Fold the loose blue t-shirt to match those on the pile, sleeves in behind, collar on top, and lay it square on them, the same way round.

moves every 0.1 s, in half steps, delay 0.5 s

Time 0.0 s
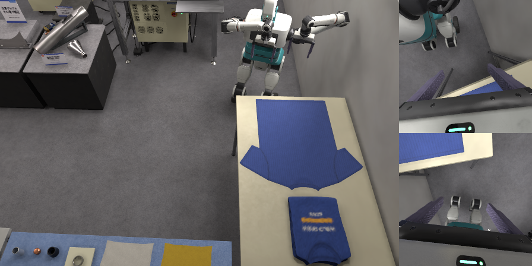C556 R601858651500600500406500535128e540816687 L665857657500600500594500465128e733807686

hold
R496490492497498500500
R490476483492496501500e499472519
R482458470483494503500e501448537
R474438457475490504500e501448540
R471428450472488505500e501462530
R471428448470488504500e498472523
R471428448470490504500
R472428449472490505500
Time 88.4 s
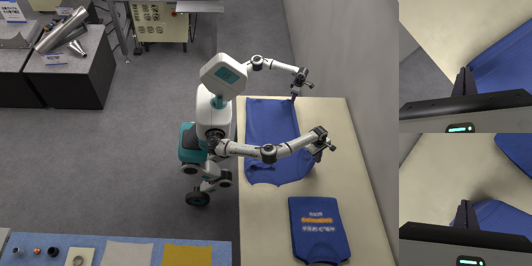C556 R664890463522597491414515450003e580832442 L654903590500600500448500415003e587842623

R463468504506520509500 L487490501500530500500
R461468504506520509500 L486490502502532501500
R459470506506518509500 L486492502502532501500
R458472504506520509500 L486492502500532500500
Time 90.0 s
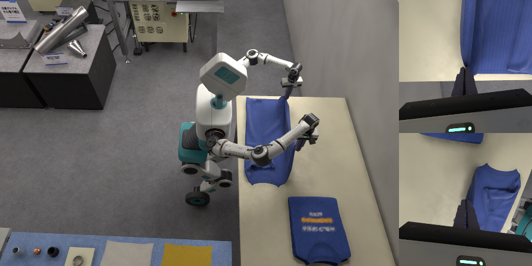C556 R628863467501600500400501509003e566818430 L642894591500600500400500496003e580838633

R469532505502520501500 L490512500500532500500
R470530504500520500500 L489510502500530500500
R470528504500518500500 L490508503500530500500
R472528502502518501500 L492508501500532500500
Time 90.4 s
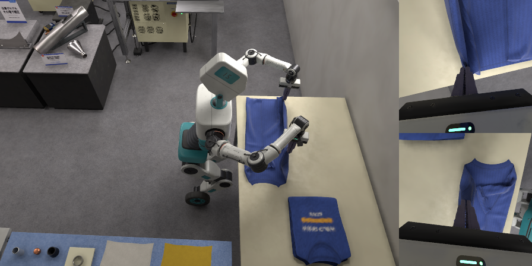C556 R618871468500600500403500524003e560819423 L639897592500600501402500520003e579840636

R473528503502520501500 L492508501500532500500
R473526503500520500500 L492508501500532500500e497500505
R473526503500520500500 L492508501500532500500e493496507
R473526503499520502500e489500492 L493506500500530500500
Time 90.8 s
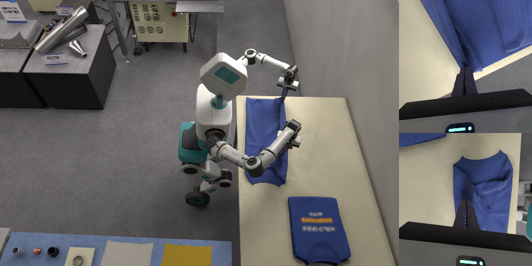C556 R610878469500600500408501539003e556822418 L636899592500600500410500544003e578841638

R475526504502518501500e489500492 L493508500500530500500
R475524504502518501500 L492508501500532500500
R473526503500520500500 L492508501500532500500
R472528502500520500500 L492508501500532500500
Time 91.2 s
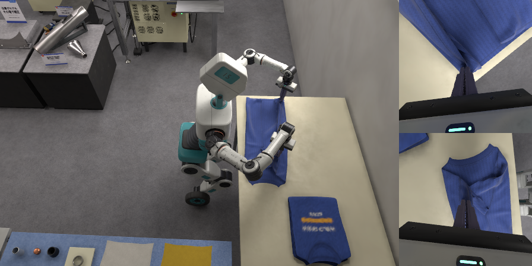C556 R604884470501600500415501552003e554824414 L635901592500600500424500564003e577842639

R472528502500520500500 L492508501500532500500
R470528504500518500500 L493508503502530501500
R470530504502518501500 L493508503502530501500
R469532503502520501500 L492508501500532500500
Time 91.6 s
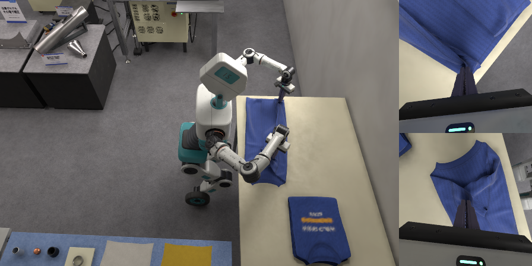C556 R599890471500600500423500564003e551824412 L633903592500600500441500581003e576843641

R465534505499520502500 L492508501500532500500
R467532506500518500500 L492508501500530500500
R479520502500510500500 L496506499500518500500
L498502499
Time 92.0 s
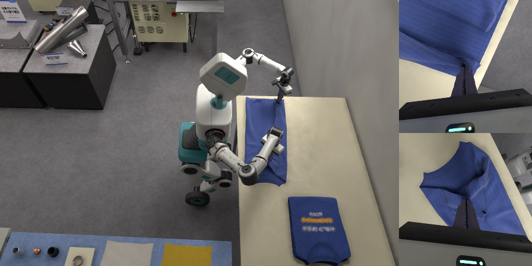C556 R592896471501600500434500575003e549826410 L631904593500600500463500593003e575844642

hold
hold
hold
hold
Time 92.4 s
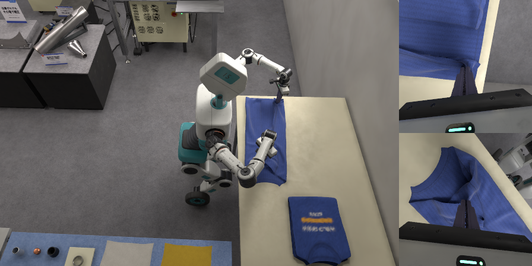C556 R585904472500600500446500584003e547829408 L629906593500600500486500599003e574845643

hold
R500500500500502500500
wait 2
L492500501500508500500
R500502500 L486500502500516500500
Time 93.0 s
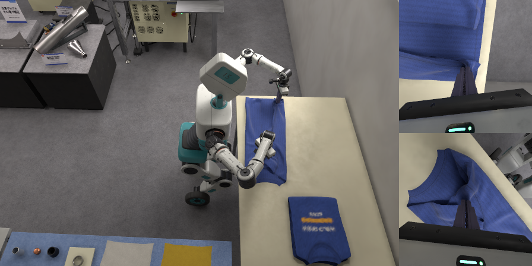C556 R584905472500600500446500584003e547829407 L629906593500600500488500599003e574845643

R499504502 L483500503500518500500
R497504500500500500517 L483502503500518500517
hold
L497500500
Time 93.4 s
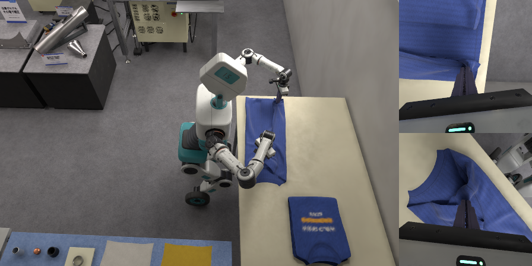C556 R584905472500600500447500585003e547829407 L629906593500600500489500599003e574845643

hold
hold
hold
R500500500500500500520 L500500500500502500520
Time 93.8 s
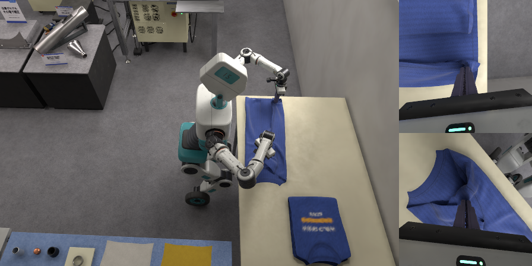C556 R584905472500600500447500585003e547830407 L625907593500600500502500600003e572846646

hold
L500498500500500500500
hold
hold
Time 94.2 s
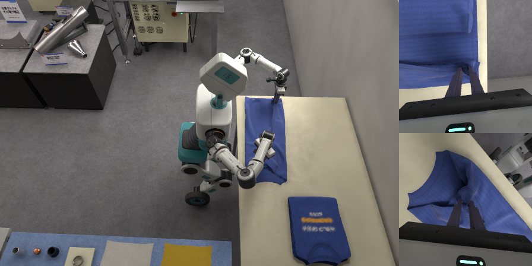C556 R584905472500600500447500585020e547830407 L625907593500600500502500600020e572846646

hold
R500496500500500500510 L500496500500500500510
R498478506 L500482500
R498458513e500476510 L503462500
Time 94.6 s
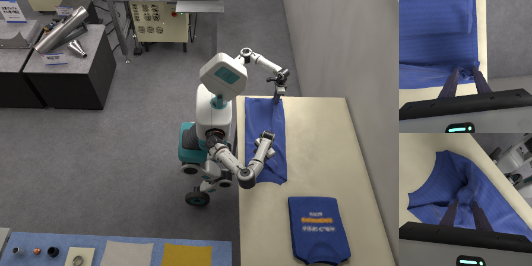C556 R584905472500600500447500585040e547830407 L625906593500600500502500600040e572846646

R498434520e500462517 L504438501
R496418524e501460520 L504424501
R495428521e500466517 L503432500
R497450515 L503452500
R499474509 L503474500
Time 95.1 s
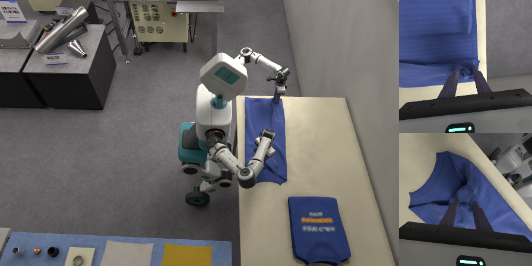C556 R583902473500600500447500585040e547829408 L625903593500600500502500600040e572845646

hold
hold
hold
B499500503
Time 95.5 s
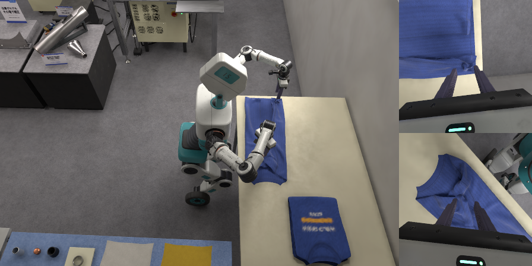C556 R583886478500600500447500585050e547821411 L626889593500600500502500600050e573839644

B499500514
B500500528
B500500542
R502500501 L500502503 B500500554
L498500503 B500500562
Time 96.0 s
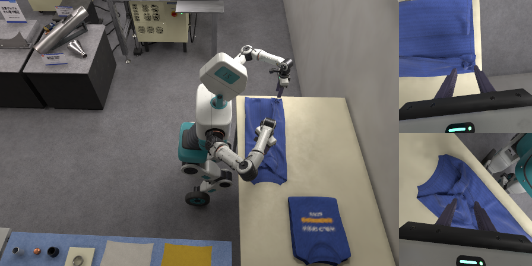C556 R582884479500600500447500585050e547819412 L626887593500600500502500600050e573838643

R500500503500498500500 B500500568
B500500570
B500500569
B500500565
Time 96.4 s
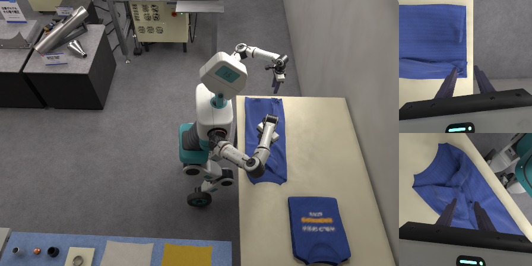C556 R587884487500600500439500579050e556819416 L620887605500600500492500600050e564838648

B500500558
B500500547
R500500497 B500500534
L501500498 B500500521
